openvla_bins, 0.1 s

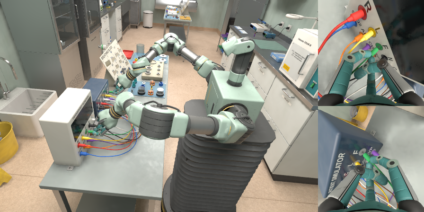R -282 -92 1214, -71 54 45, 70 61 37, 15, tips 0 28 103, 9 1 144, -9 1 144. L -305 118 912, -71 56 42, -70 -59 -40, 16, tips 0 -29 103, 8 -3 145, -9 -4 146. Base. Camera 1614, 7 -81 -58

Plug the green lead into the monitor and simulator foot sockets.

127 128 128 128 128 128 0 128 128 128 128 128 128 128 128 128 128 128 128 128 128 128 0 128 128 128 128 128 128 128 128 128 128 128 128
